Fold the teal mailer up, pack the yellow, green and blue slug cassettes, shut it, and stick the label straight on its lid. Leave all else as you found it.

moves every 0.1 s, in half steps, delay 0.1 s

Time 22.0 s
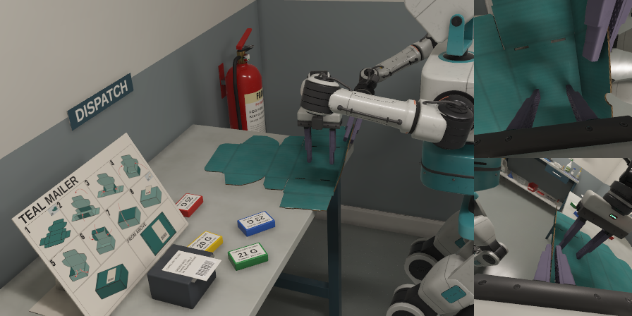C528 R571712668464544418407472526009e666665750 L549724658500600500595500467060e541639585

R479498499495504458500
R492500498497502476491
R498500499499502489500
hold
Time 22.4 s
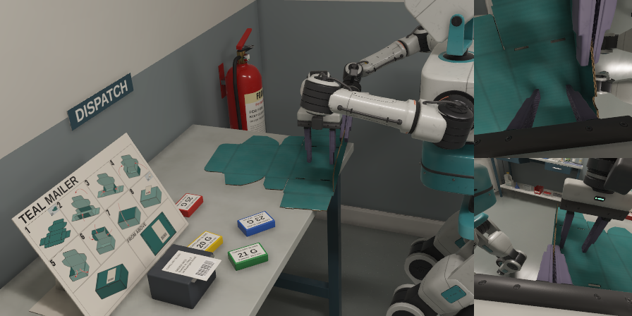C528 R569712668476550417404500528003e654661749 L549724658500600500595500467060e541639586

hold
R492500499496500486500 L494484485503500499496
R484502503492500472500 L481458468508500496500e493476445
R479506506487500456500 L457438450523498487500e486478382
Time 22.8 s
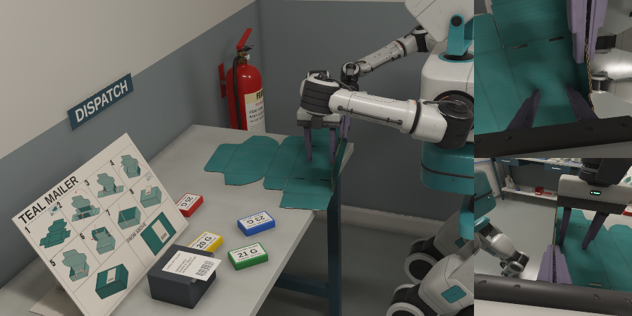C528 R567712668479550416404507528003e652660749 L548722656501600502595500467060e541638584

R477508507483502442500 L443432435540496475500e486508329
R473512506483502437500 L434432426550496468500e500540306
R475516505483502437500 L433434421555496466500e519554325
R482514505485500451500 L431432421555496466500
